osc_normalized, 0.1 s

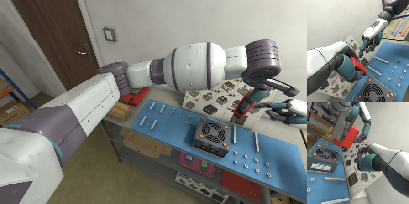R 660 -337 1044, 22 42 -88, 43 77 47, 0, tips 44 96 117, 40 136 150, 7 50 80. L 621 -207 1126, 1 -1 -100, -82 57 -2, 36, tips 22 -30 153, 30 -86 154, 6 -86 154. Base. Head 20 46. Camera 138 28 1521, 66 24 -72, 34 -94 0

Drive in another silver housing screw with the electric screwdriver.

[0.000, 0.000, 0.000, 0.000, 0.000, 0.000, 1.00, 0.000, 0.000, 0.000, 0.000, 0.000, 0.000, 0.000, 0.000, 0.000, 0.000, 0.000, 0.000, 0.000, 0.000, 0.000, 0.65, 0.000, 0.000, 0.000, 0.000, 0.000, 0.000, 0.000, 0.000, 0.000, 0.000, 0.000, 0.000, 0.000, 0.000]
